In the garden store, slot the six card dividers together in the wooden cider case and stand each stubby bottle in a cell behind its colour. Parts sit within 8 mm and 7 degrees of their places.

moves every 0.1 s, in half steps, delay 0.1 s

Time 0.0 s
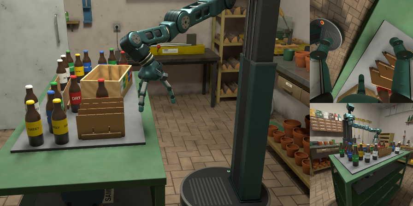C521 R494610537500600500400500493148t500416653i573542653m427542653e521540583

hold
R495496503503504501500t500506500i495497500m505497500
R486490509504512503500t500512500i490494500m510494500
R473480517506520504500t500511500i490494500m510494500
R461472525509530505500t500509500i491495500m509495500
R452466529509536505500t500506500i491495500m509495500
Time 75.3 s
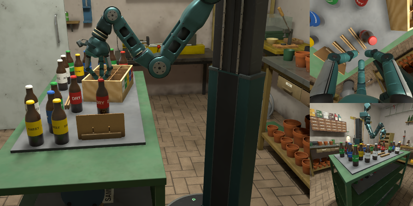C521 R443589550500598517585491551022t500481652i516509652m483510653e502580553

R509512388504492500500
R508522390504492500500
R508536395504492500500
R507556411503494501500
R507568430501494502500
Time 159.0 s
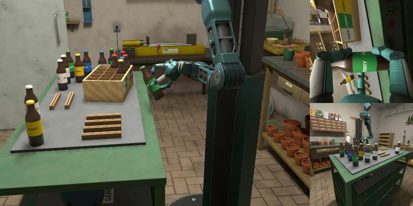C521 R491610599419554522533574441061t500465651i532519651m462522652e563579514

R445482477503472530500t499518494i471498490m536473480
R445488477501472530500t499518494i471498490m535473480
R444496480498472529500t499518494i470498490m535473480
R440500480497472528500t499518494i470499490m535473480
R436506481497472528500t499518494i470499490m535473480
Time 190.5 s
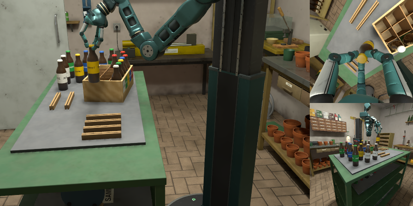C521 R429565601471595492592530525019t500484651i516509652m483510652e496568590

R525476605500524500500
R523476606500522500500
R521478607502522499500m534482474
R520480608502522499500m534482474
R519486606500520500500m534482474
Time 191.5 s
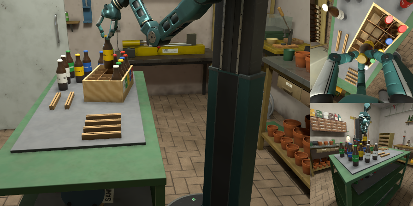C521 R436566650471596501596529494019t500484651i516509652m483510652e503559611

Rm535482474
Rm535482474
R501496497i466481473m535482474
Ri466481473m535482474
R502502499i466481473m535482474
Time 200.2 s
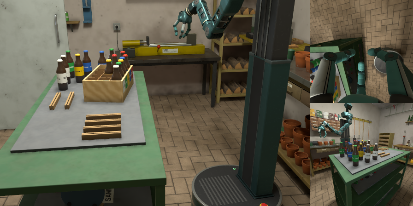C521 R545585782476596516579528446037t500474652i524514652m477513652e584568707

R499500498 B499499438
B499499443
B499499449
B499498455
R499500498 B499498463
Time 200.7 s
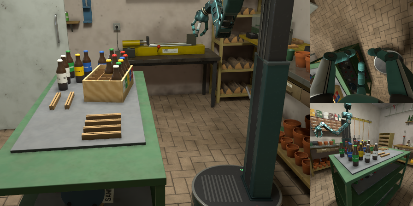C521 R573585794480596520567528431037t500474652i524514652m477513652e596568713

B499498470
R497500499 B499498477
B500498485
R497500499500498500500 B500498493
hold
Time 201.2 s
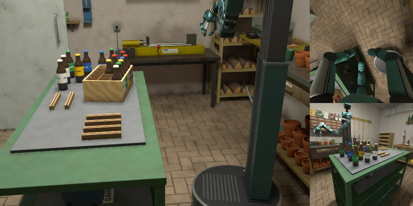C521 R583585796481596522562529427037t500474652i524514652m477513652e601568714

hold
hold
R500498500
hold
hold
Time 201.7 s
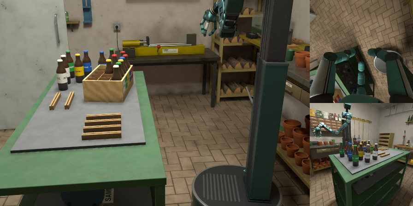C521 R583584796481596521562528427037t500474652i524514652m477513652e601568714

B500500500
B504500496
B512500485
B523499472
R496502502 B534499463
B544499456
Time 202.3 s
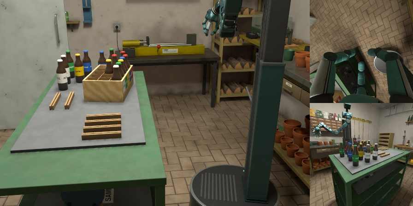C521 R589584799483596523556529423037t500474652i524514652m477513652e599568717

B552498446
R496500502 B557498435
B560497429
B561497426
B560497426
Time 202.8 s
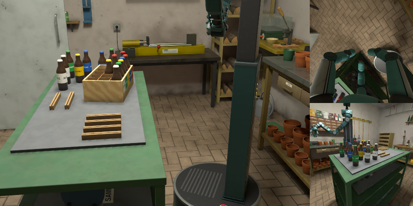C521 R596584809489596526537529411037t500474652i524514652m477513652e587568727

B557497429
B552497434
B545498444
B537499455
B527499466
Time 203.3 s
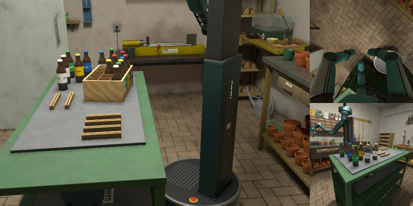C521 R607584817495596528515528405037t500474652i524514652m477513652e579568738

R503500496 B516500479
R501500497
hold
R501498497
hold
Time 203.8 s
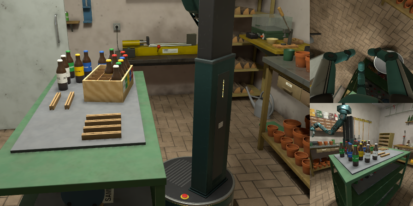C521 R609585818497596528510528405037t500474652i524514652m477513652e578568740

hold
hold
hold
hold
R496486495
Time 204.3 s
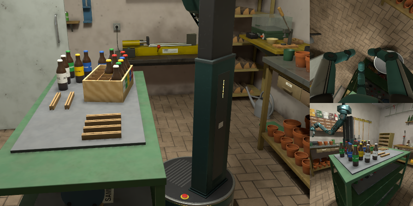C521 R610585818497596528510528405037t500474652i524514652m477513652e578568740

R484472494500498500500
R453464489500492500500
R423468481500488500500
R401484473500484500500
R393498469500482500500
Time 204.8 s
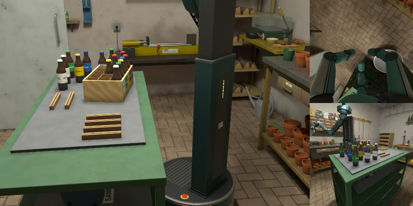C521 R598578815495596529516529406037t500474652i524514652m477513652e573571740

R389504466498480501500
R391506465498478501500
R391508465499478503500
R393508464499476503500
R392506462500476500500
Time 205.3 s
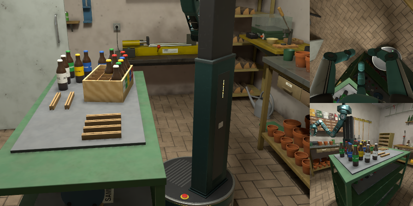C521 R569579805490596527533529410037t500474652i524514652m477513652e560579735

R394506461500474500500
R395508459498472501500
R395508459499472503500
R396506456499472503500
R396506456498470501500
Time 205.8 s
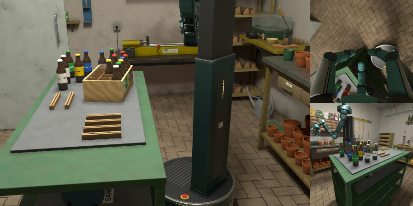C521 R541581794484596524554529421037t500474652i524514652m477513652e549585729

R397506453500468500500
R396508452501466502500
R398506451499466503500
R398506451498466501500
R399506450500466500500
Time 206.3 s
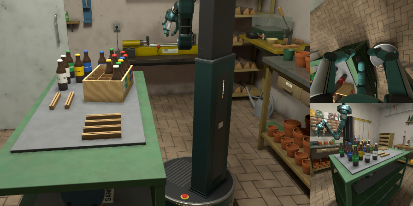C521 R513582781478596518575529440037t500474652i524514652m477513652e538588724

R400508447500464500500
R399506445499464503500
R401506445499464503500
R402506442499464503500
R402506442499464503500
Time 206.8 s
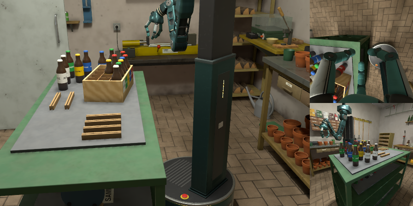C521 R487584767473596510590529467037t500474652i524514652m477513652e529588720

R402506442500466500500
R403506439500466500500
R405506438499466503500
R405506438499468503500
R407506438499468503500
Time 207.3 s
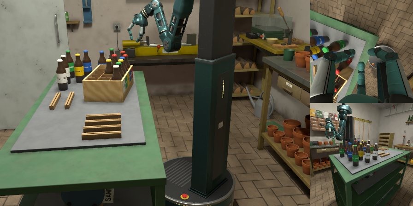C521 R461586750471596501596529497037t500473652i524514652m477513652e519587717

R408506435501470502500
R407506433500472500500
R409506432498472501500
R409506432499474503500
R411506431499476503500
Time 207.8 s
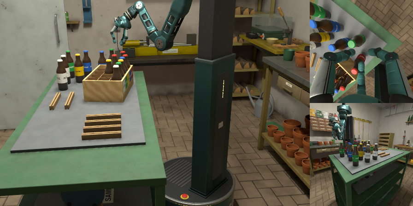C521 R436588732472596493593528523037t500473652i524514652m477513652e506584713

R416506433501478502500
R424504436499480503500
R442502452499486503500
R464502470498492501500
R485502487500496500500
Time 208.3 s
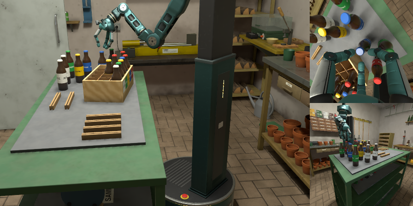C521 R417589716473596488588529538037t500473652i524514652m477513652e496580710

R496500497
hold
hold
R501514502
R501530502499500503500
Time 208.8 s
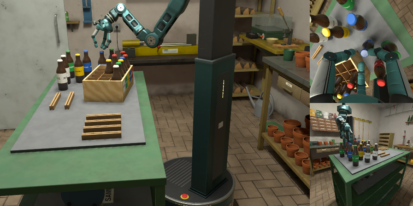C521 R416589715473596488587529539037t500473652i524514652m477513652e496580709

R501538502
R500536500t500502500i498499500m502499500
R500524500t500508500i493496500m507496500
Rt500506500i495497500m504497500
R500502500t500507497i490494496m510494496
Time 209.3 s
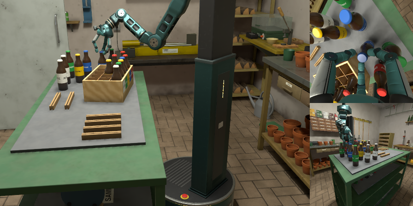C521 R416597715473595488587530539029t500478652i520512653m480511652e500582708

Rt500516492i479488488m521488488
Rt500524486i469482477m532482477
Rt500524486i468481476m532481476
hold
hold
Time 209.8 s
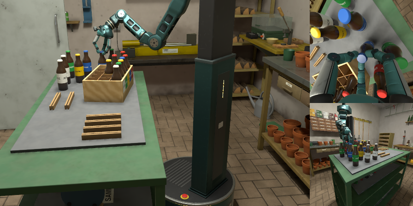C521 R416598715473595488587530539020t500483650i517510651m484509651e500582708

R502494499
R502492499
hold
hold
hold
R502482499
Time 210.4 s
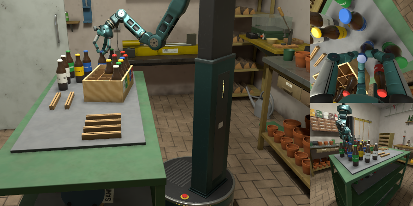C521 R416597715473595488587530539020t500483650i517510651m484509651e500582708

R501464497
R499434494500498500500
R500410485500496500500
R499396470500492500500
R499398454500488500500
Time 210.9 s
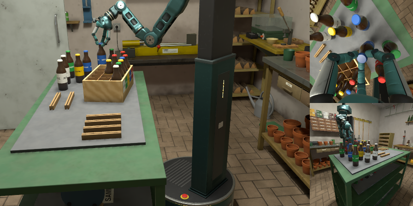C521 R416580712473595487586530542020t500483650i517510651m484509651e491576710

R500406438500484500500
R503416426500480500500
R512426417499474498500
R519432414499470498500
R525444417500466500500
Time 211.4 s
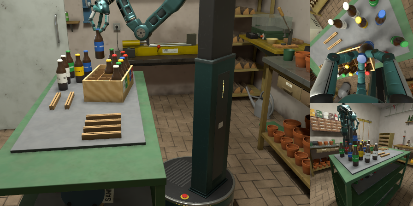C521 R418559692476595482576530558020t500483650i517510651m484509651e478566706

R531454424500464500500
R537462432498462501500
R540470439495462504500
R545478446494464505500
R548488451495464503500
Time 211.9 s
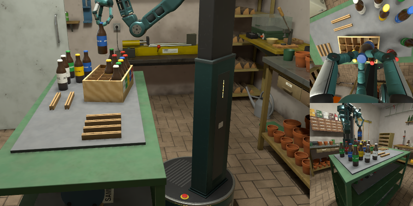C521 R428550674481594473551533579020t500483650i517510651m484509651e474562700

R548512456496464502500
R543536460498466501500
R533560471502472499500
R521570484505480496500
R510560493506490495500
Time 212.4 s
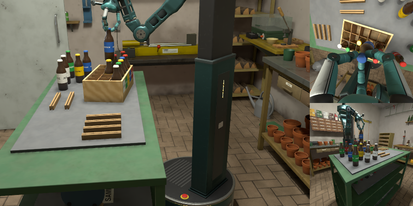C521 R437562665489595470528532590020t500483650i517510651m484509651e481570696

R504540498505496496500
R503518501502498499500
R501504502
hold
hold
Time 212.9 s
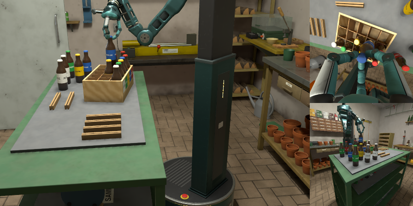C521 R438568665491595471527530592020t500483650i517510651m484509651e484573695

hold
hold
R503498501
R503500501
hold
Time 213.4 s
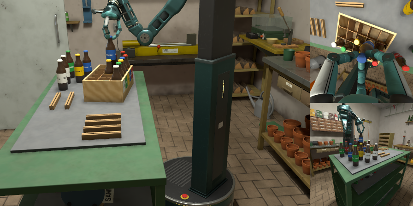C521 R438568665491595471527530592020t500483650i517510651m484509651e484573695

hold
hold
R503506501
R503514501498500501500t500521488i470482478m531483477
R503520501t500520489i472483480m529485479
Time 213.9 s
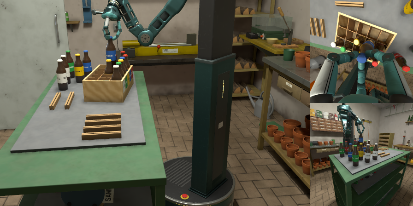C521 R438570665491595471527530591020t500483650i517510651m484509651e486574695

R503524501t500518490i473484481m527485481
R503536501t500518491i474484482m526486482
R502548499t500517491i475485483m526486483
R500562500m525487483
R500570500i475485484m525487484
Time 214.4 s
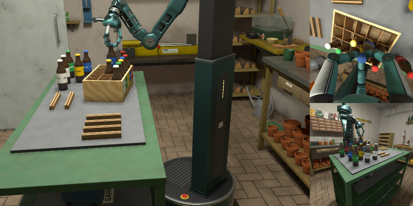C521 R438582665491595471527531591020t500483650i517510651m484509651e493580695

R503568501t500516492i476485484m525487484
R503560501m525487484
R501542502m524487484
R500526500i476486485m524488485
Rm524488485
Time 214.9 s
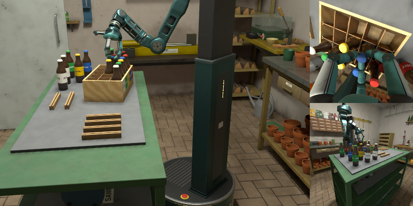C521 R438596665491595471527531591020t500483650i517510651m484509651e502585694

R502500499i477486485m524488485
Ri477486485m524488485
Rt500515492i477486485m524488485
R500502500t500512495i482489490m518491490
R500500500t500504498i494496497m507497497
Rt500499500i501500500m499500500
R500500500t500499500
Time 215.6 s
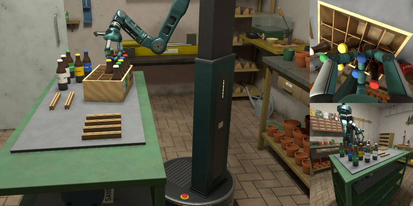C521 R438596665491595471527531591023t500482651i518510651m483510651e502585694

Rt500498500i501501500m499501500
Rt500498500i501501500m499501500
Rt500497500i502501500m498501500
Rt500498500
hold
Rm499501500
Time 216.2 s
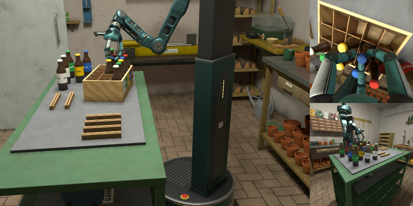C521 R438596665491595471527531591029t500478651i521512652m480511652e502585694

hold
R500492500m499500499
R500480500
R496460500
R488442499500504500500
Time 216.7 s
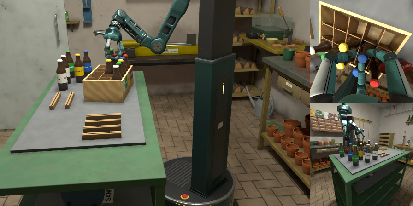C521 R438593665491595471527531591031t500478651i521512652m479512651e499584695

R466440498500512500500t500499500
R437454498500522500500t500497501i501501500m499501501
R412474497500528500500t500497501
R401492496500532500500t500497501i502501500m498501501
R395506494502534499500i501501501m499501501
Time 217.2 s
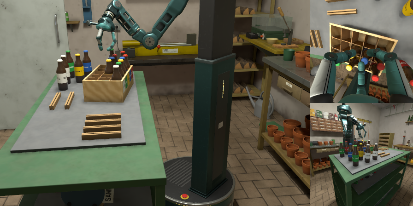C521 R423582664487595472542531586034t500475652i522513652m478513652e487575693

R396512495502536499500
R395516496501534502500
R395516496501534502500
R395518496501534502500
R395518496501534502500
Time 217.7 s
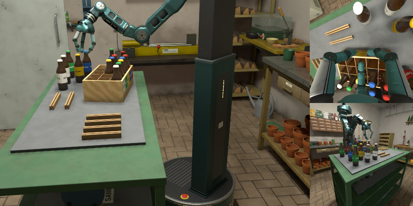C521 R395585663481596478566529569036t500474652i523513653m477513652e475565689

R396516495501532502500
R403514497502530504500
R423512496502524504500
R448510498501518502500
R471504500501510502500
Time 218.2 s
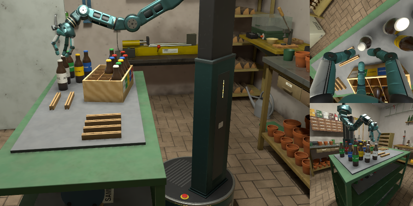C521 R372589662476596485582529550036t500474652i523513653m477513652e464548685

R489502501
hold
hold
hold
hold
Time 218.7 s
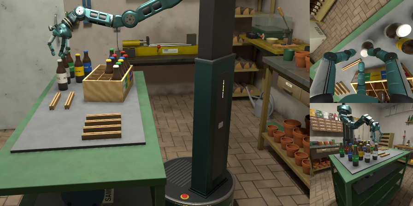C521 R369589662475596486583529548036t500474652i523513653m477513652e464547685

hold
R498502501
hold
hold
hold
R500514500
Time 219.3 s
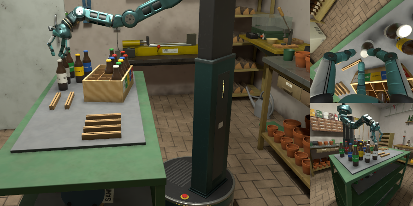C521 R369589662475596486583529548036t500474652i523513653m477513652e463547685

R503530501498502501500
R503540501
R500536500500500500500t500502500i497498500m502499500
R500522500t500507500i493496500m507496500
R500508500t500503500i496498499m503498499
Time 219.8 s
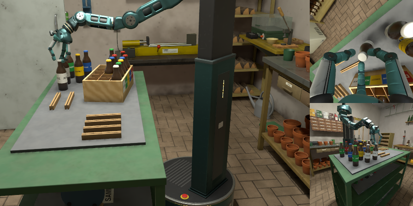C521 R369597662475596485583529547034t500475652i521512653m478513652e464548685

R500502500t500511496i485491493m515491493
Rt500502501i499500500m501500500
Rt500500501i501501501m498501501
Rt500507497i487493494m512493494
R500498500t500519489i474485482m526485483
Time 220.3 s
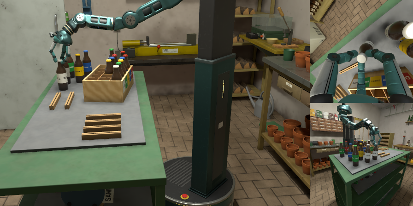C521 R369598662475596485583529548025t500480652i518511653m481511652e464548685

R500486500t500526484i466480474m534481475
R502466499t500524485i468481475
R506434495500498500500
R519410489500494500500t500523486
R536402479500488500500
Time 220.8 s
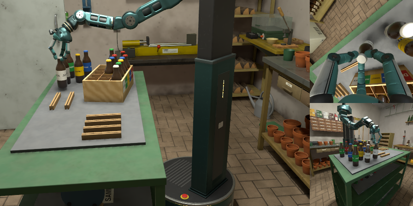C521 R370589661475596485583529548020t500483650i516509651m483510651e464548684

R552410469500482500500
R566426458500478500500
R576440451500472500500
R586458444499468498500
R590466442499466498500
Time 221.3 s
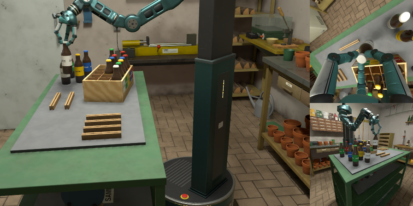C521 R386570651477596481571530563020t500483650i516509651m483510651e468555681

R592478442499464498500
R592484442499464498500
R591490440499464498500
R591496440499462498500
R589502441499462498500
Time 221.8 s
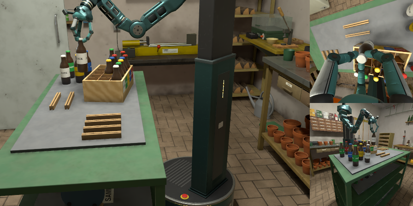C521 R409566636485596475548530582020t500483650i516509651m483510651e475562676

R586502442499462498500
R581504447499464498500
R575506452500466500500
R556504465500474500500
R536500477499484498500
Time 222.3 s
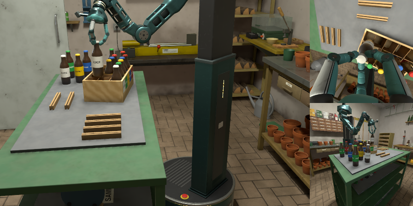C521 R431568622493596471520529594020t500483650i516509651m483510651e481566670

R515500491499492498500
hold
hold
R501496502
hold
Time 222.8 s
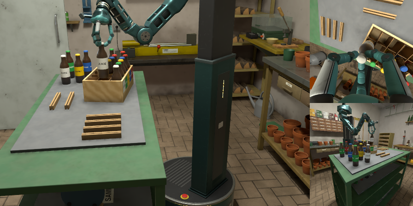C521 R434568620496596471515529594020t500483650i516509651m483510651e481567669

hold
R503494501
hold
hold
R503496501
